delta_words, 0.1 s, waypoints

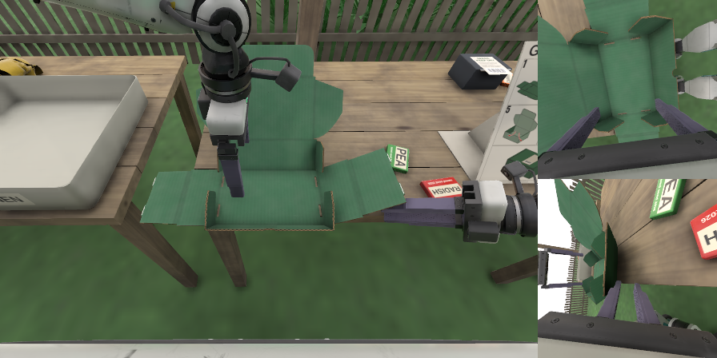R 249 426 238, -81 50 31, 48 87 -13, 30. L -57 352 309, 0 100 5, -2 5 -100, 126. Base. Head 0 53. Camera 1261, 0 80 60, 100 0 0

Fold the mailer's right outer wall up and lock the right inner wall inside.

R down 1 ccw 1 L left 26 up 7 away 5 ccw 1 open 1 B500500500
